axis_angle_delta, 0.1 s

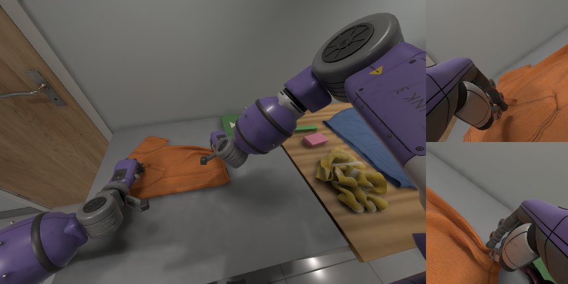R 562 -105 811, 27 0 -96, 96 -1 27, 0, tips 16 45 121, 25 55 125, 4 54 124, -13 50 122. L 503 194 819, 49 0 -87, -87 1 -49, 0, tips 13 -47 120, 23 -50 124, 4 -51 125, -12 -51 122. Base. Head -11 47. Camera 174 -16 1282, 67 -14 -73, -20 -98 0

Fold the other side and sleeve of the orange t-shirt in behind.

right position: 0.3 -0.1 0.0; rotation: 0.20 0.98 0.00 1.0; thumb: 0.2 2.2 -1.2; index: -0.5 -1.6 -0.8; middle: 0.1 -0.8 -0.4; ring: 0.0 0.1 0.0
left position: 1.2 0.1 1.5; rotation: 0.00 1.00 0.00 2.5; thumb: 0.0 -0.3 -0.2; index: -0.1 0.2 -0.1; middle: 0.0 0.1 -0.1; ring: 0.0 -0.3 0.0
base: 0.0 0.0 0.0
head: 0.1 0.0
